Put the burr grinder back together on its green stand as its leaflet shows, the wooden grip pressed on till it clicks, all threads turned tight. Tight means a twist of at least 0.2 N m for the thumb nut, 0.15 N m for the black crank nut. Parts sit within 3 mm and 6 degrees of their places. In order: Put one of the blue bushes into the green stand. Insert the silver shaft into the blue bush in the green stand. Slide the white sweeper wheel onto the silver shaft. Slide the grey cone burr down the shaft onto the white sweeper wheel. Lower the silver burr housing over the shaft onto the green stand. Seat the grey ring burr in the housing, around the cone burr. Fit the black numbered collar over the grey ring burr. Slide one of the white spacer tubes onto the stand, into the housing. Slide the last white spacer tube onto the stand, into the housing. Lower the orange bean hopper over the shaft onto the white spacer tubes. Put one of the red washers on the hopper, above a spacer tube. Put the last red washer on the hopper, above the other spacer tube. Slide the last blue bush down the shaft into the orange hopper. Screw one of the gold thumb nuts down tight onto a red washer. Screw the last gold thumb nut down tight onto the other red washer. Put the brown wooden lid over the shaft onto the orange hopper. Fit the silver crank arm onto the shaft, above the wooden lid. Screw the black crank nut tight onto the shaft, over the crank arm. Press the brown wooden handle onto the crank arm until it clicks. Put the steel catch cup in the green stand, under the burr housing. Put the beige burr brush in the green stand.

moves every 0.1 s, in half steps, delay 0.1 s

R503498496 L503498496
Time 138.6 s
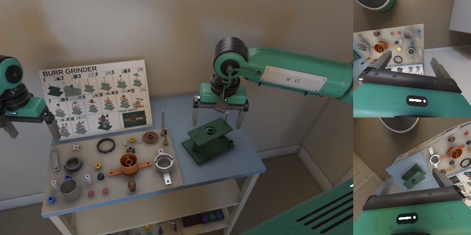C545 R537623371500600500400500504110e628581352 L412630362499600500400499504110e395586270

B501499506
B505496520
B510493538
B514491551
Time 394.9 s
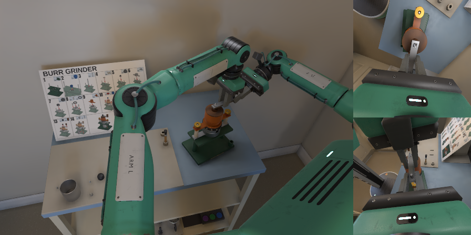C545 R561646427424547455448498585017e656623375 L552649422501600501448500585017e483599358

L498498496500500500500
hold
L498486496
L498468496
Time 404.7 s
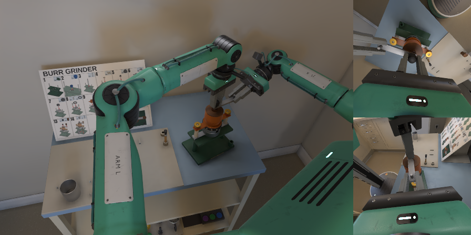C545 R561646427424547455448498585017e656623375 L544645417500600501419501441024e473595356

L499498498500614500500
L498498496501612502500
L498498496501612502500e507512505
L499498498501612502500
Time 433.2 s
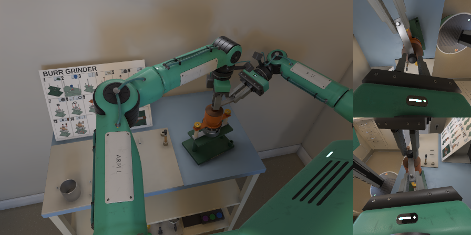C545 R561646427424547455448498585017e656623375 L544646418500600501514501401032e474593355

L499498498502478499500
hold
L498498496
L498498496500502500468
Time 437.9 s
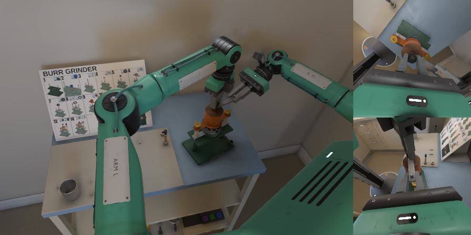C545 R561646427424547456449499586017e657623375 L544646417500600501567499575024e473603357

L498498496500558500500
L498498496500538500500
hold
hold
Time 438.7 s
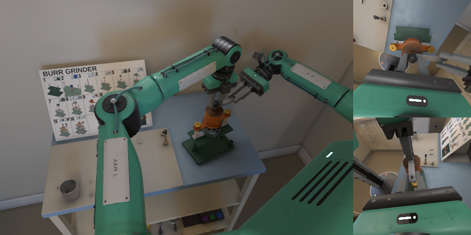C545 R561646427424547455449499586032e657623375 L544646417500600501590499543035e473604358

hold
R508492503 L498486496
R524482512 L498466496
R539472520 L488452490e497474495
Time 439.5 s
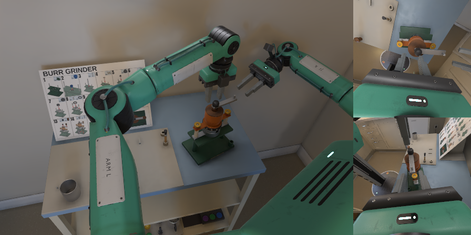C545 R572640433424547455448499586036e657620375 L539637413500600502590499543036e466599355

R592474500 L408562434498498501500e392540465
R602476493 L411562435498498501500e399542459
R601476491 L413564434e405538454
R586480492 L410564433499498498500
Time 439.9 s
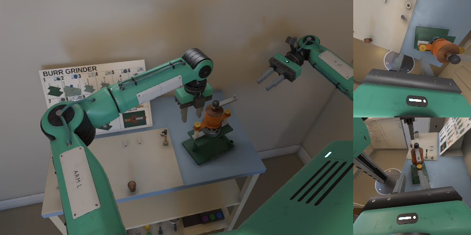C545 R591634434424547455448498586036e665618371 L519649399500600502590499545046e443606347

R559484493 L409562436499496498500
R533490494 L408564437
R512496496 L409564436498498501500
L411562435498498501500e426532425
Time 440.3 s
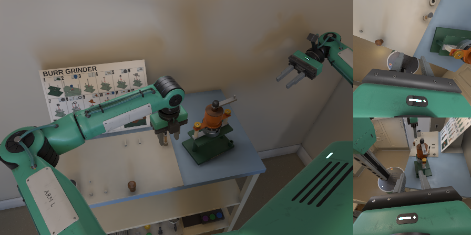C545 R606631433424547455448498586036e670617368 L500663385501600502589498546046e423615333

L414560436e430526419
L414562436500498500500e436526414
L415564438
L430556450500498500500
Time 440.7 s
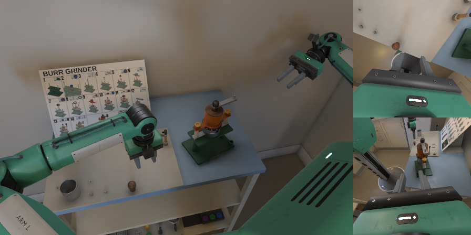C545 R606631433424547455448498586036e670617368 L481677371500600502588499548046e407621314

L453552465
L478534482
L492514493
L499502498
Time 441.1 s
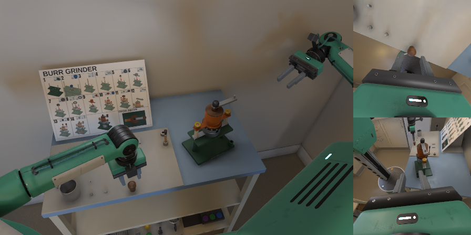C545 R606631433424548455448498586036e669617368 L471688363500600502588499548046e400626302

hold
hold
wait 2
R503498496 L503498501
hold
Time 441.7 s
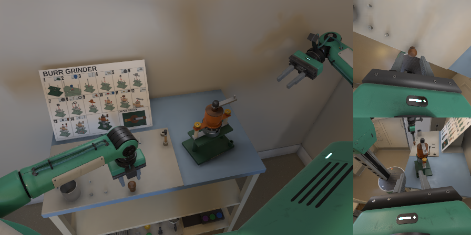C545 R606631433424547455448499586036e669617368 L470689363500600502588499548046e400626302

hold
hold
L498522496
L498544496500498500500
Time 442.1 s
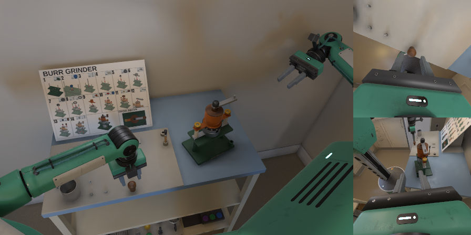C545 R607631433424547455448498586036e670617368 L471689364500600502588499548046e401626302

L499546498
L499536498
L501518497
L501504497
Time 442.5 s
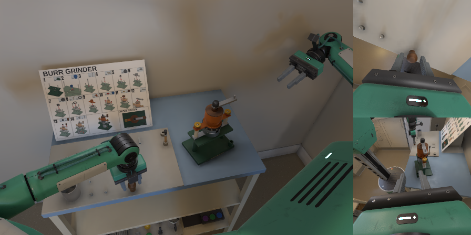C545 R606631433424547455448499586036e670617368 L470698364500600502587499549046e401630302

hold
L499498498500500500460
L499498498500500500460
L499498498500500500463
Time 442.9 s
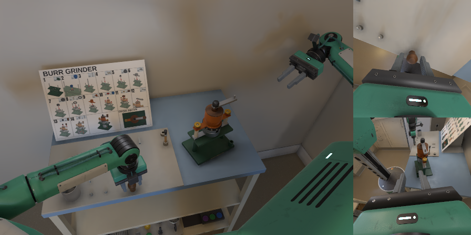C545 R607631433424547455448498586036e670617368 L471699364500600502587499549037e401630302

hold
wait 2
L501478497
L505456502e502480508
L526440516e514472533
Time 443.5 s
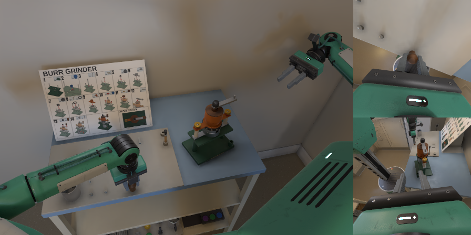C545 R606631433424547455448499586036e670617368 L471697364500600502587499549028e401629302

L550434533
L568430546
L578430552
L581430553
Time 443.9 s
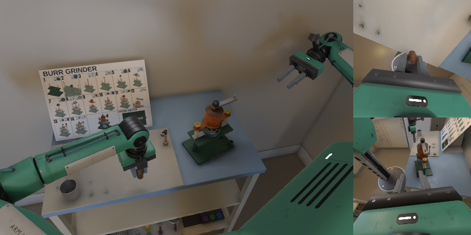C545 R606631433424547455448499586036e670617368 L480683371500600501587499549028e406624313

L580430551
L580430551e572466576
L580430551e576462571
L580430551e580460565
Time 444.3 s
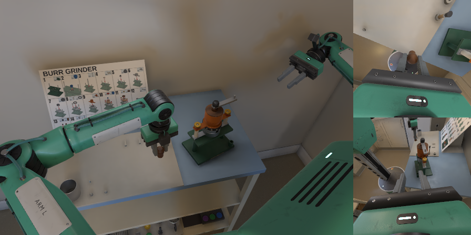C545 R607631433424547455448498586036e670617368 L498668383500600501587499549028e420617331

L581430553
L578430552
L578430552
L578430552
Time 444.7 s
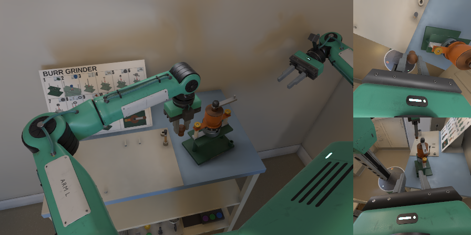C545 R607631433424547455448498586036e670617368 L515653395501600501587499549028e438609344

L578432552e598460538
L578430552e604458533
L577430551e610460527
L580430551e617462519
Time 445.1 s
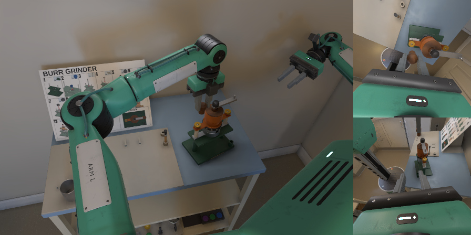C545 R607631433424547455448498586036e670617368 L533638408501600500587499549028e459600353

L579430554e627462512
L578440552e635468506
L578452552
L568498546
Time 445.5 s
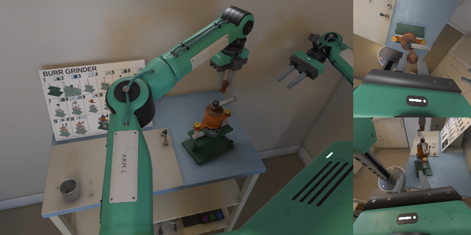C545 R607631433424547455448498586036e670617368 L551623420501600500587499549028e486591356

L553550538
L528568524
L506560508
L496534500
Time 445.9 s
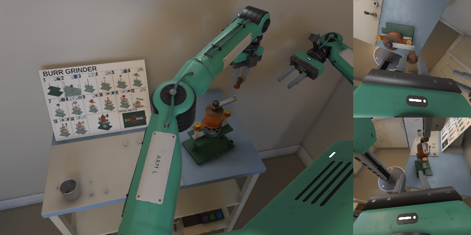C545 R607631434424547455448498586036e670617368 L563630429500600500587500549028e506595356

hold
R500496496
hold
hold
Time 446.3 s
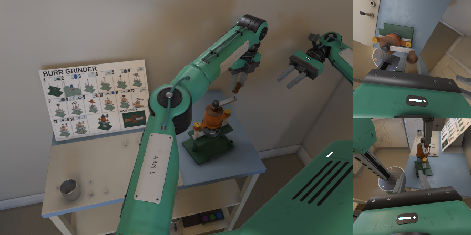C545 R607631433424547455448498586036e670617368 L563634429501600501587499549028e505598357

hold
L495498494
L494498492
hold
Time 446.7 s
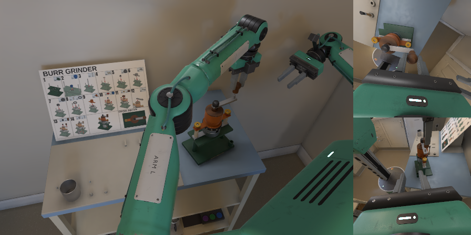C545 R607631433424547455448498586036e670617368 L563634429501600501587499549028e504598357

hold
hold
L498500496
L497504495
L496508493
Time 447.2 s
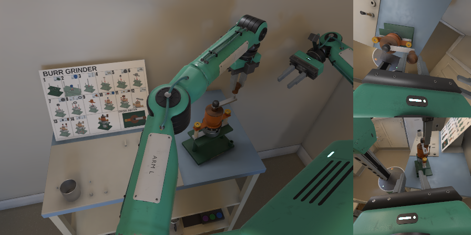C545 R607631433424547455448498586036e670617368 L562635429501600501587499549028e504598357

L496508496
L496508497
L498508496
L500510496
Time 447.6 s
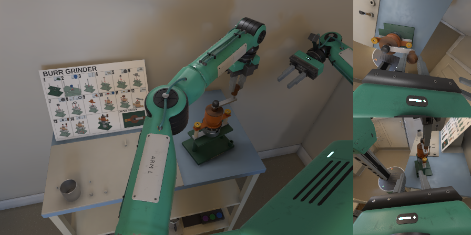C545 R607631433424547455448498586036e670617368 L562637429501600501587499549028e502599358

L497510495
L496514496e504504500
L496518497
L496498497
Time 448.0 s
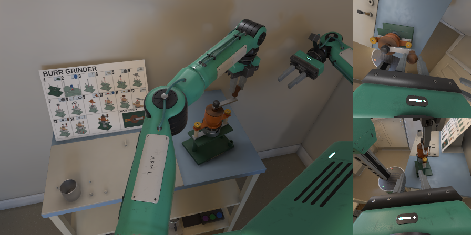C545 R607631433424547455448498586036e670617368 L563637429501600501587498549029e502599358

hold
hold
hold
hold
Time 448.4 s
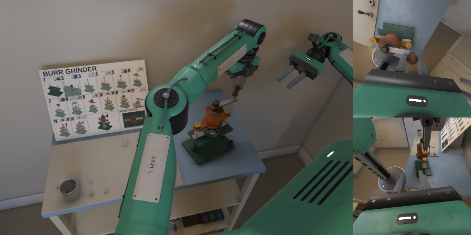C545 R607631434424547455448499586036e670617368 L562638429501600501587499549028e502599358

hold
L496488497
L498478496
L497482495
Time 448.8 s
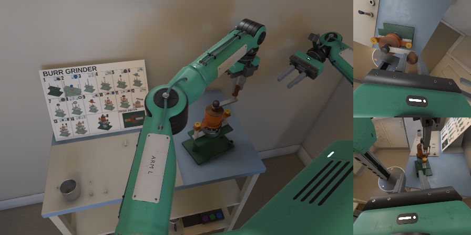C545 R607631434424547455448498586036e670617368 L562637429501600501587499549028e502598358

hold
hold
hold
L498500496503500501500
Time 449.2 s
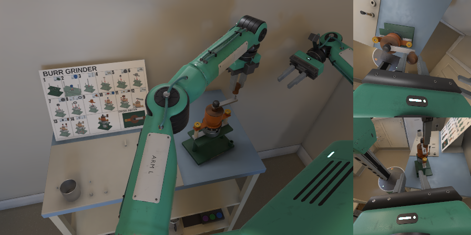C545 R607631433424547455448498586036e670617368 L562635429501600501587499549028e503597357

L500502496509502504500
L500504496514502506500
L498504496513500504500
L496504497509500504500
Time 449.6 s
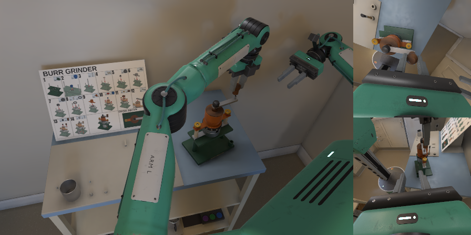C545 R607631433424547455448498586036e670617368 L563636429498600507588499548028e501597358

L498506496
L501508497
L499510498
L496508497
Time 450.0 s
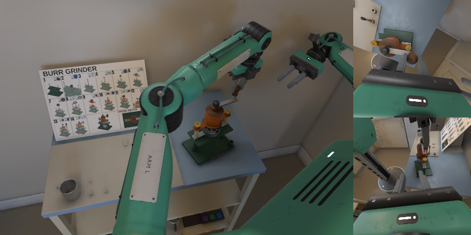C545 R607631433424547455448498586036e670617368 L563637429496599510588499548028e499597358

L496512496
L496516497
L496498497500500500500
L496498497
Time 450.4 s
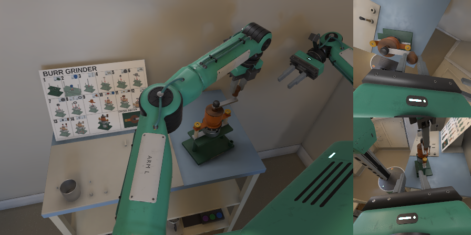C545 R607631433424547455448498586036e670617368 L563638429496599511588498548029e499598358

hold
hold
hold
hold
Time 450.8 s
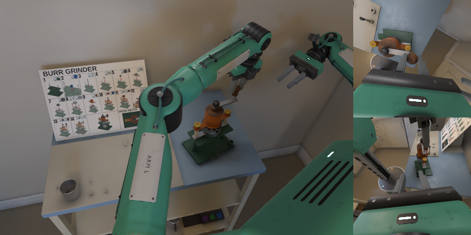C545 R607631433424547455448499586036e670617368 L563637429496599511588498548028e499598358

hold
L496490496498500501500
L497484495
L500486496
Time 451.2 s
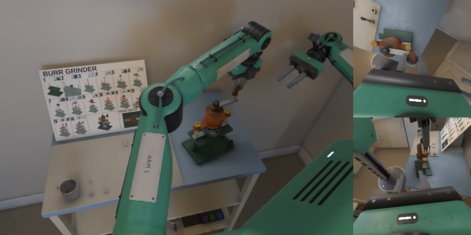C545 R607631434424547455448498586036e670617368 L562636429496599510588499548028e499597358

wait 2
L496498497
hold
L499502498500498500500
L499506498
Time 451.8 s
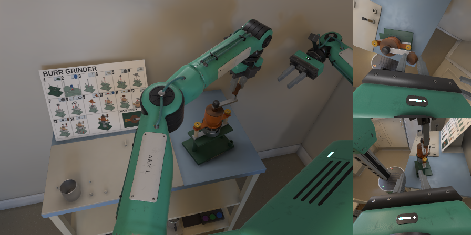C545 R607631433424547455448498586036e670617368 L562635429496599510588499548028e500597358

L499508498
L498508496
L498508496
L496508497
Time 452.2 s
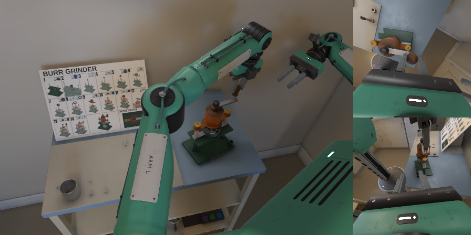C545 R607631433424547455448498586036e670617368 L563637429495599510587499549028e500598358

L496512497
L496516497
L496498497500500500500
hold
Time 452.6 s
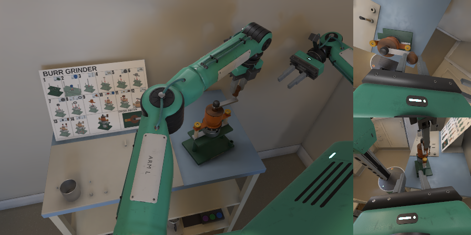C545 R607631433424547455448498586036e670617368 L563638429496599511587498549028e500598358

hold
hold
hold
hold
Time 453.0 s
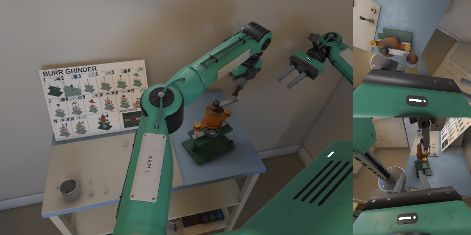C545 R607631433424547455448498586036e670617368 L563637429496599511587498549028e500598358

L496490497
L498484496
L498486496
hold
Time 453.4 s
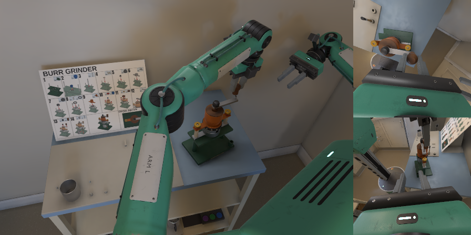C545 R607631434424547455448498586036e670617368 L563636429496599511587498549028e500597358

hold
hold
L497500495498498501500
L496502493
L496506493
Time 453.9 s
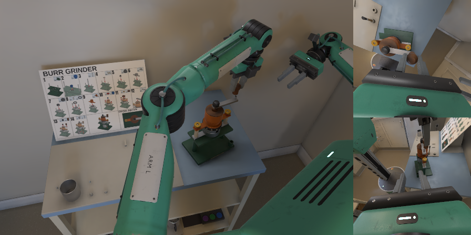C545 R607631433424547455448498586036e670617368 L563636429495599510587499549028e500597358

L496508496
L496508497
L498508496
L498508496
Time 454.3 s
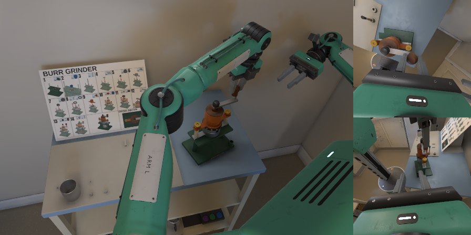C545 R607631433424547455448498586036e670617368 L562638429495599510587499549028e500598358

L498512496
L496516497
L496498497500500500500
hold
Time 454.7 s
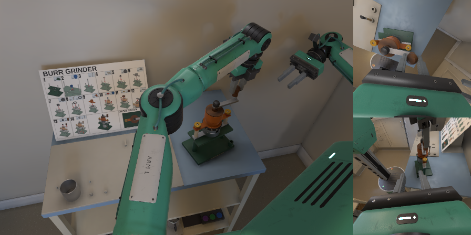C545 R607631433424547455448498586036e670617368 L562638429496599510587499549029e499599358

hold
hold
hold
hold
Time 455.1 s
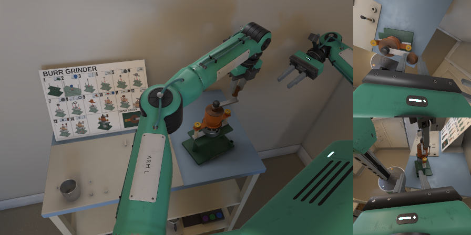C545 R607631433424547455448498586036e670617368 L562638429496599510587499550028e499599358

L498490496
L498482496
L498484496
hold
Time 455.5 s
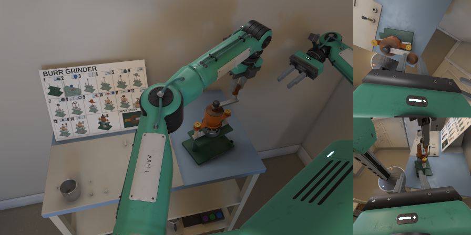C545 R607631434424547455448498586036e670617368 L562636429496599510587499549028e500598358

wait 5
L498498496
hold
hold
L499500498500502500500
L500504500
L500506500
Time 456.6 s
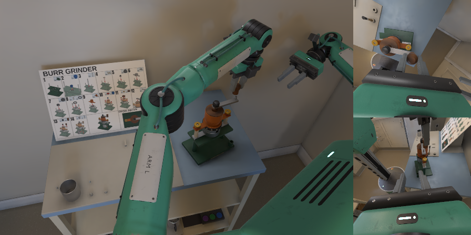C545 R607631433424547455448498586036e670617368 L562635429496599510587499549028e500598358

L496508497
L496508497
L496508497
L498508496
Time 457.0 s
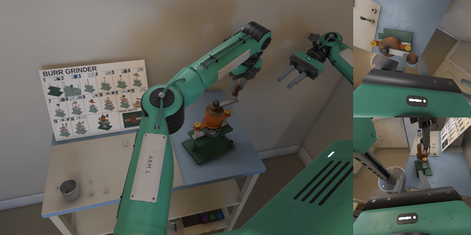C545 R607631433424547455448498586036e670617368 L563638429496599510587499549028e500599358

L497510495
L498514496
L497498499500500500500
hold
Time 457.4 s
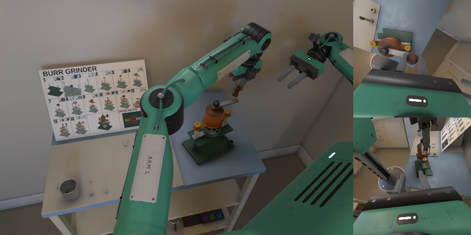C545 R607631433424547455448498586036e670617368 L563638429496599511587498549029e500599358

L498498496
hold
hold
hold
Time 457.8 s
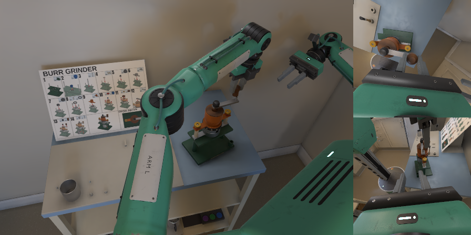C545 R607631434424547455448499586036e670617368 L563638429496599510587499549028e500599358

L498488496498500501500
L498478496
hold
L497494495
